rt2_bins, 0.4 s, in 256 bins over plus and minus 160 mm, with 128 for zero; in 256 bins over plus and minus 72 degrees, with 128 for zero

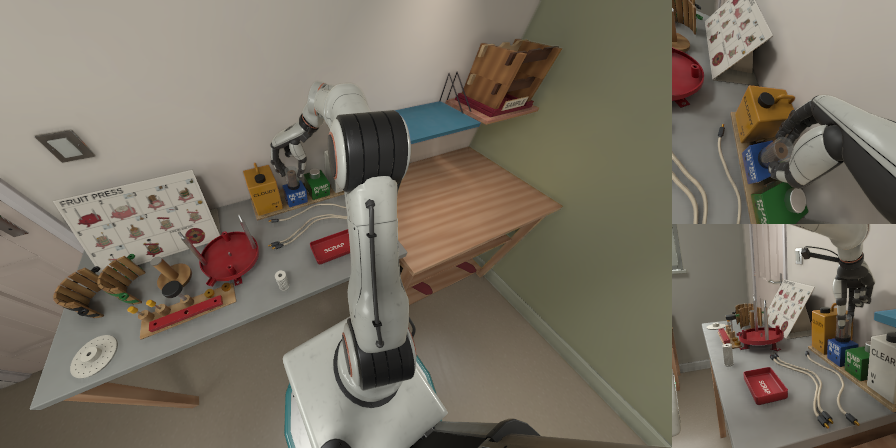R 706 -73 155, -1 0 -100, 74 67 0, 43, tips 22 33 177, 34 98 178, 9 98 178, -14 59 80, -31 59 72. Camera 10 118 666, 57 -31 -76, -48 -88 0

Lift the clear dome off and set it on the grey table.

0 128 128 128 128 128 91 152 128 125 128 127 133 128 128 133 128 128 127 135 127 126 131
